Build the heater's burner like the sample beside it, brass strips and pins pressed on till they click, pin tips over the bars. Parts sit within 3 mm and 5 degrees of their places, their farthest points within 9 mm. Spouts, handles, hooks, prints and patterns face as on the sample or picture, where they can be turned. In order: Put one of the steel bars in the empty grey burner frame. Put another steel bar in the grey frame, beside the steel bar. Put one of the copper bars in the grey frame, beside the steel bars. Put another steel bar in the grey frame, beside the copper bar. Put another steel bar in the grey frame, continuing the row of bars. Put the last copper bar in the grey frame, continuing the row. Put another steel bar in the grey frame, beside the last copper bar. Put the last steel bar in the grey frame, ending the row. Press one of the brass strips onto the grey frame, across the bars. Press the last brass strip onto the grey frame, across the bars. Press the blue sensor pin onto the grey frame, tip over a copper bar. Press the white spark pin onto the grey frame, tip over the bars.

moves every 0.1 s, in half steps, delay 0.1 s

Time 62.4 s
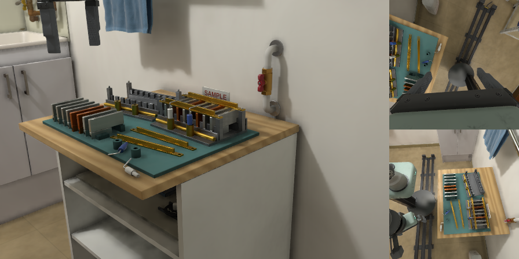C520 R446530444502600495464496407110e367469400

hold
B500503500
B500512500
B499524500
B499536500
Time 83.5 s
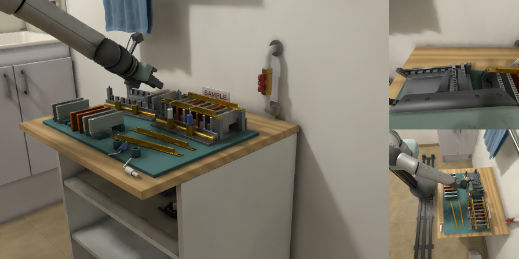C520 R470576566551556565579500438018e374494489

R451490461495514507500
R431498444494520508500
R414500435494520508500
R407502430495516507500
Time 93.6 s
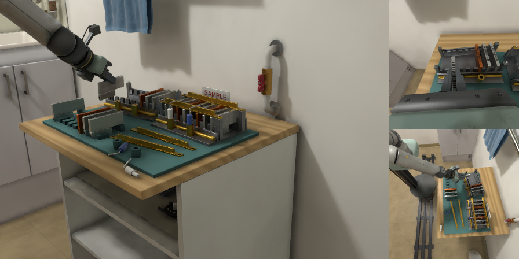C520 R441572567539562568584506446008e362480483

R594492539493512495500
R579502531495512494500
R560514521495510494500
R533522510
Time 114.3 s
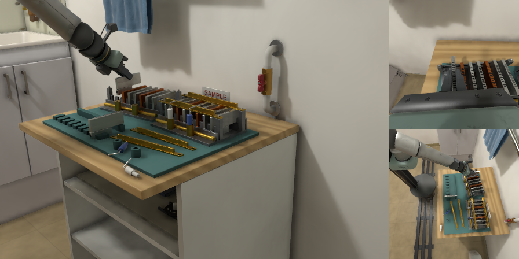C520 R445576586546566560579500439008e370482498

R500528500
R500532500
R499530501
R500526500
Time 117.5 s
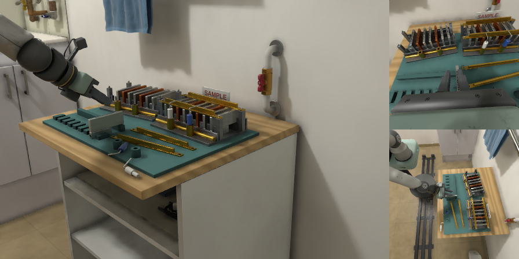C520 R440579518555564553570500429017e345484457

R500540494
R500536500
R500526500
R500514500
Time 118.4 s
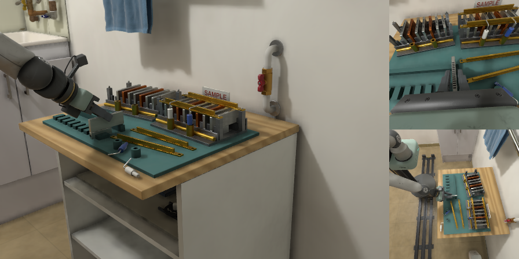C520 R440587517555564553570500428008e347492453

hold
R499496501
R500484500
R500468503
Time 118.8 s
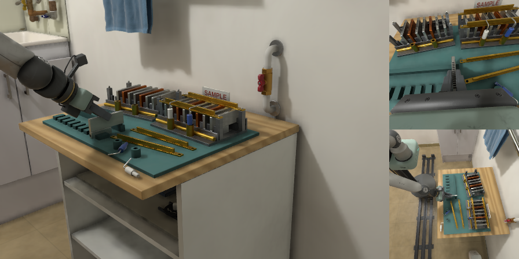C520 R440586517555564553570500428008e346490453

R502456517
R505450538500502500500
R511454571500504500500
R513462598500504500500
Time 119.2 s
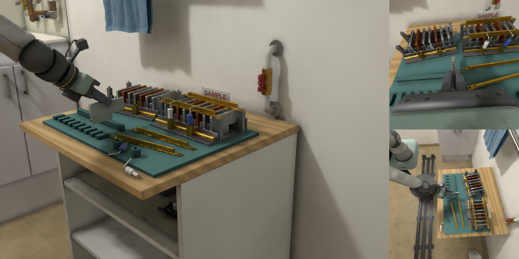C520 R442576526556564552568500427008e347482460

R513470615500504500500
R508474619501504501500
R497478619507500505500
R487482623510498508500
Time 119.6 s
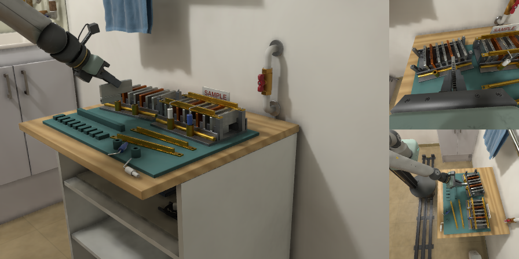C520 R443570552555564553567503426008e355479473

R484486622505492506500
R485488624501486501500
R491492616497482497500
R496498603493480493500
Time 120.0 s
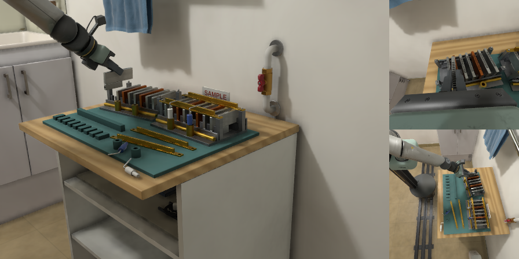C520 R440567579549564559574505432008e363477489

R499516576493484493500
R501532545497490494500
R500534518
R500528506
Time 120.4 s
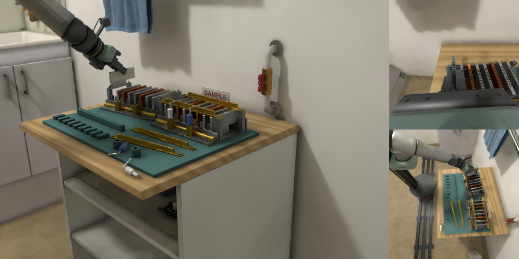C520 R440573590547564561579500439008e370483495

hold
R500504497
hold
hold
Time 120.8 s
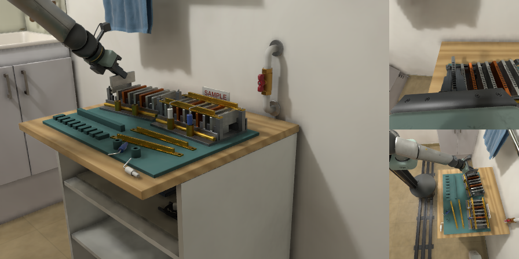C520 R440575590547564561579500439008e371485494

R500508500497500500500
R501516499
R503522500499500501500
R500528500
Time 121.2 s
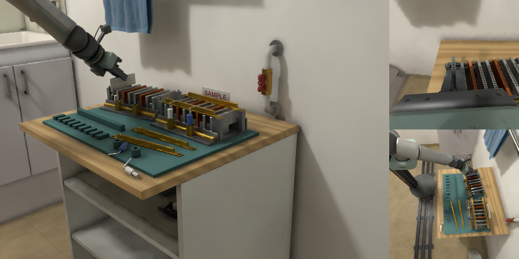C520 R441578590547565560579500439008e372487494

R499530501
R500530500
R500526500
R500520500
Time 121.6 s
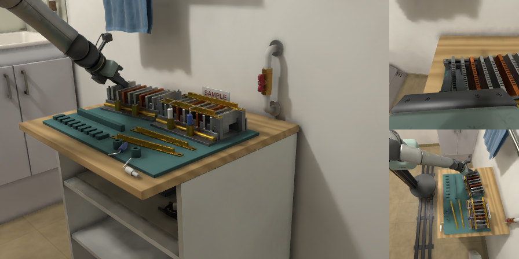C520 R440584590546565560579500439008e375493492

R501510499
hold
hold
R500502500499500501510
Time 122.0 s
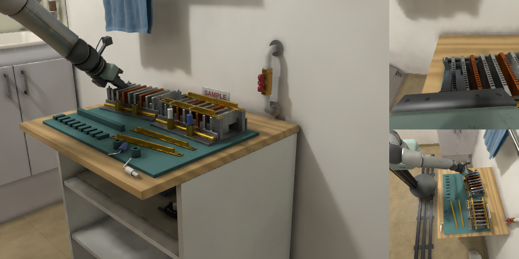C520 R441585590547565560579500439008e375496491

hold
R500502500
hold
R500498497
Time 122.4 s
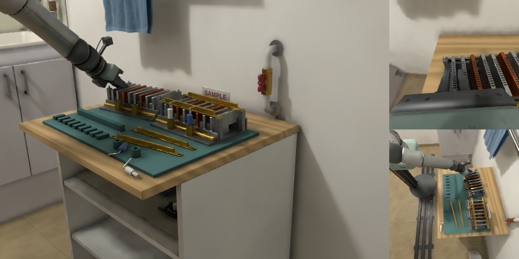C520 R441585590546565560579500439018e375495492

R500484500
R500468500
R500458500
R503456497500504500500
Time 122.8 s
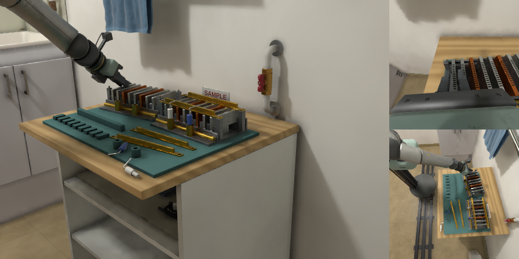C520 R441580590546565560579500439018e373488494

R518468484497516500500
R536484465493532501500e491480508
R555494445490552501500e498490513
R569500427487566501500e503494524
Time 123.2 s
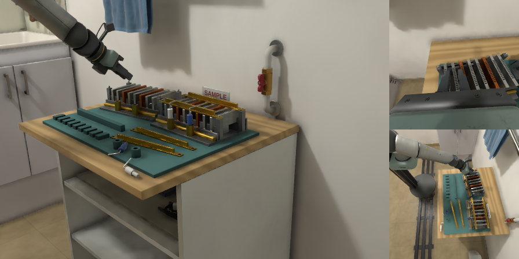C520 R448575583559568544563497422018e371483496

R577502412489574499500e513512520
R577502401489574499500e518522516
R571504390493564501500e514522506
R561502386497550500500e511532476
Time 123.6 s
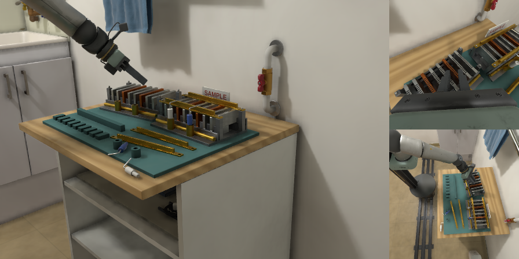C520 R464575562571570505516491402018e373486500

R547504379503532497500e500532443
R536504379506516495500e485516430
R522506378507516493500
R511512375506526492500
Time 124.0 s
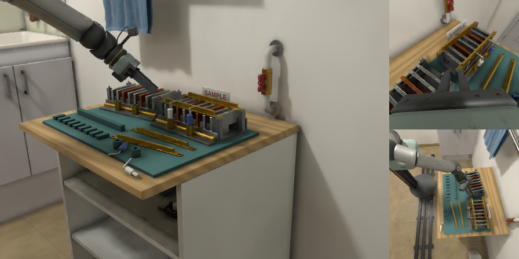C520 R472576535573568494497494400018e371491486

R501518373503538492500
R495520372502546493500
R490524379502550493500
R489528389500550492500
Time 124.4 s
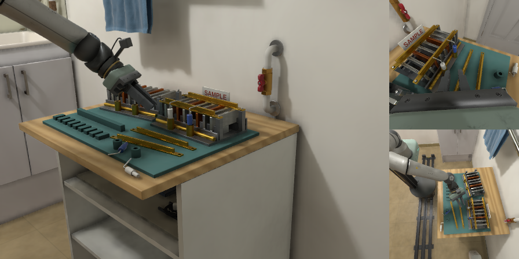C520 R471581507571564472464498407018e369494478

R489532410500542494500
R492534434499532496500
R494532460500520497500
R498526483
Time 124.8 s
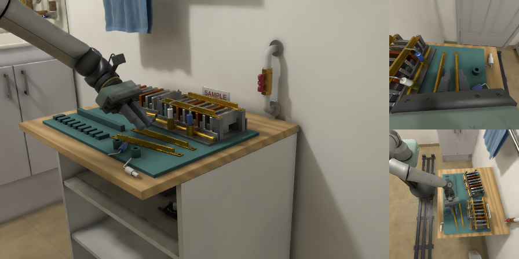C520 R469588492564562455443500418018e370500476

R500514494500502500500
hold
hold
hold
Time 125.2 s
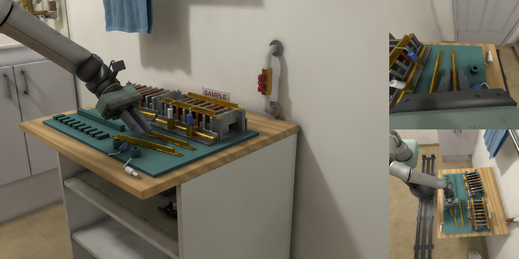C520 R469589492564562454442500419018e371502476

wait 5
R501512501
R501526501
R501532501
R500528500
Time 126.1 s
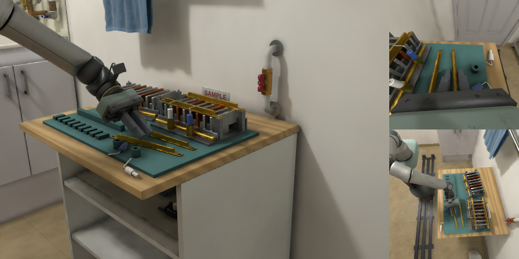C520 R469593492564562454442500419018e372505476

R500516500
hold
hold
R500500500500500500482
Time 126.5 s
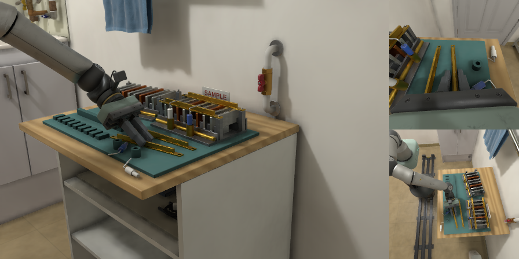C520 R469596492564562454442500419018e373506476

hold
hold
hold
R500496500
R500484500
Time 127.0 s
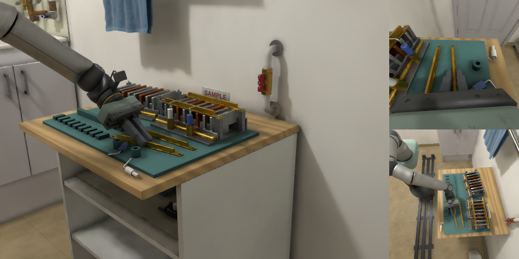C520 R469596492564562454442500419012e373506476

R501466504
R499442520499500501500
R497424541
R496428571500502503500
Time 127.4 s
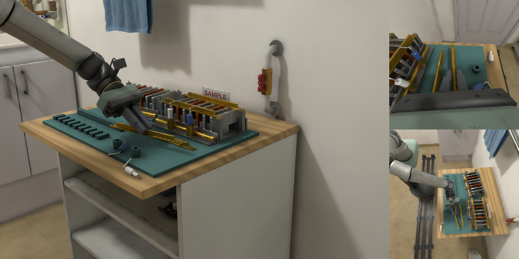C520 R469584496564562454442499419012e371498478

R495442593501502504500
R493458612
R491468616501502501500
R494474619503502503500
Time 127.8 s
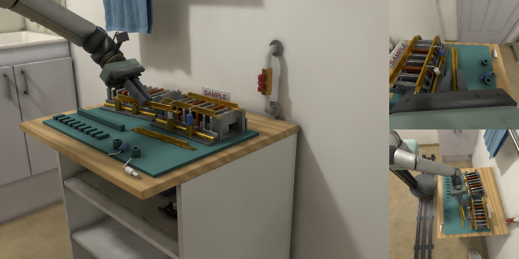C520 R468574519562564454441499419012e374494490

R495476620500502503500
R494476621
R494476621
R497474619500502497500
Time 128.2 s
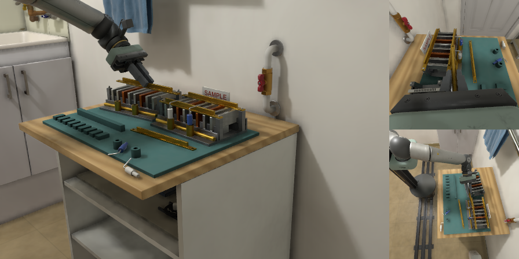C520 R467569546561564453440498420012e379495508

R498476620
R497482616499500496500
R496490606499500496500
R498508593499500496500
